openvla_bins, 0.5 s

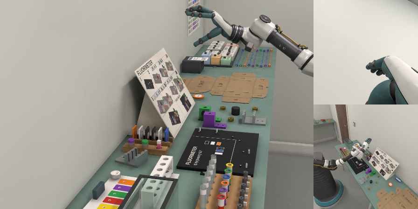R 128 -268 1508, -96 24 10, -26 -85 -46, 96, tips 15 -12 123, 21 106 124, 4 106 125, -13 107 122, -28 104 102. Base. Camera 670, -3 -94 -34

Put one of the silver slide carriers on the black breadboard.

181 206 201 124 164 30 255 128 128 128 128 128 128 128 128 128 128 128 128 128 128 128 128 128 128
